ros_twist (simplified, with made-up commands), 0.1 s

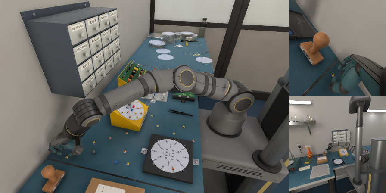R 627 325 11, 0 0 -100, 99 15 0, 12, tips 14 22 90, 14 57 91, 5 36 62. Base. Camera 300 583 488, 18 -80 -58, -97 -22 1

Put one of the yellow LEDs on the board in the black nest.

twist: {linear: {x: 0.007, y: 0.004, z: -0.027}, angular: {x: 0.00, y: 0.00, z: 0.51}}
gripper: {position: 0.005}
thumb: {thumb_x: 0.000, thumb_y: 0.015, thumb_z: 0.000}
index: {index_x: 0.000, index_y: -0.015, index_z: 0.000}
middle: {middle_x: 0.000, middle_y: 0.000, middle_z: 0.000}
cmd_vel: {linear: {x: 0.000, y: 0.000}, angular: {z: 0.00}}
